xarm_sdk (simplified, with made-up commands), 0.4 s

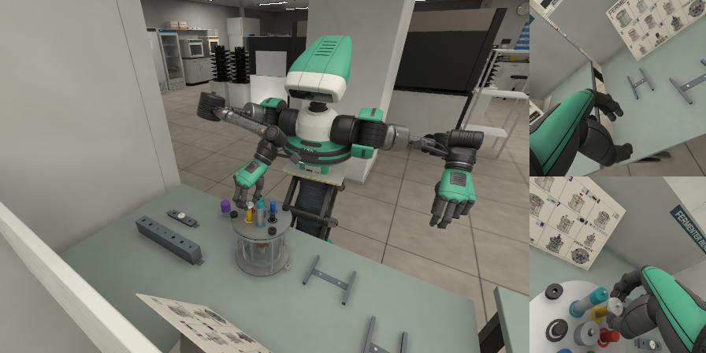R 509 -66 253, 5 -8 -100, 94 -33 8, 24, tips 14 27 124, 24 66 125, 7 67 125, -10 43 56, -22 42 50. L 340 441 263, 0 -1 -100, -100 -1 0, 46, tips 15 -16 124, 24 -77 125, 6 -77 125, -10 -40 66, -22 -39 60. Base. Camera 1019 253 703, -76 -40 -51, -46 89 -1
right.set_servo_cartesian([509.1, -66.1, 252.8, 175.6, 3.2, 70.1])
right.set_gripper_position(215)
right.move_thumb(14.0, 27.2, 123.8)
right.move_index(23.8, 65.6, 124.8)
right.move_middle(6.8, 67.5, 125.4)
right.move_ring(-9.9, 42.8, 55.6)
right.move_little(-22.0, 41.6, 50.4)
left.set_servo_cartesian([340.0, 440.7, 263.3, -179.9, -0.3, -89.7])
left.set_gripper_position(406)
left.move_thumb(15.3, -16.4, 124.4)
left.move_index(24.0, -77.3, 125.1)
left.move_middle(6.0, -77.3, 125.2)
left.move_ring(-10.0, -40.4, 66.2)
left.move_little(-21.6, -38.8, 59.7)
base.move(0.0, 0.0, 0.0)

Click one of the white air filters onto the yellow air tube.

right.set_servo_cartesian([508.5, -66.5, 244.2, 175.6, 3.2, 70.1])
right.set_gripper_position(79)
right.move_thumb(16.0, 45.2, 117.8)
right.move_index(22.3, 56.5, 122.0)
right.move_middle(6.6, 59.3, 122.4)
right.move_ring(-10.1, 42.3, 55.9)
right.move_little(-21.6, 41.6, 50.4)
left.set_servo_cartesian([340.0, 440.6, 263.3, -179.9, -0.3, -89.7])
left.set_gripper_position(405)
left.move_thumb(15.2, -16.6, 124.4)
left.move_index(24.0, -76.8, 125.1)
left.move_ring(-10.0, -40.5, 66.2)
left.move_little(-21.4, -38.8, 59.7)
base.move(-0.1, 0.1, 0.0)
